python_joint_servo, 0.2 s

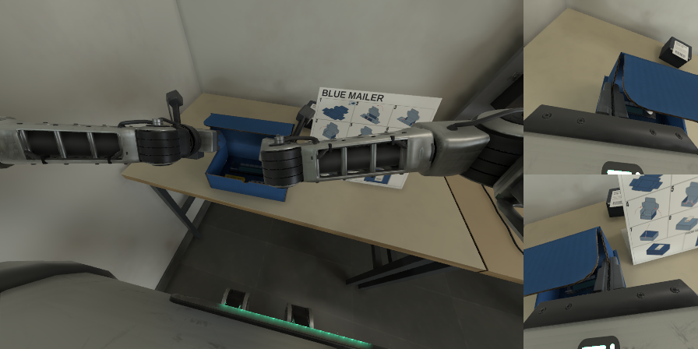R joints 82 11 -101 112 25 -98 108, 468 12 971, 82 -4 -57, -6 -100 -2, 2. L joints 76 67 -97 134 15 -67 88, 473 237 971, 83 2 -56, 3 -100 2, 2. Torso joints 427. Base. Head 12 52. Camera 114 15 1294, 61 13 -78, 20 -98 0
right.servo_j([1.435, 0.193, -1.764, 1.962, 0.438, -1.710, 1.876])
right.gripper.move(0.002)
left.servo_j([1.335, 1.173, -1.698, 2.332, 0.268, -1.173, 1.543])
left.gripper.move(0.002)
torso.move(0.427)
base.move(0.000, 0.000, 0.000)
head.move(0.205, 0.901)

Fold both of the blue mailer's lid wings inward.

right.servo_j([1.403, 0.144, -1.892, 1.983, 0.258, -1.797, 1.996])
right.gripper.move(0.000)
left.servo_j([1.237, 1.184, -1.783, 2.360, -0.070, -1.190, 1.708])
left.gripper.move(0.000)
head.move(0.206, 0.898)
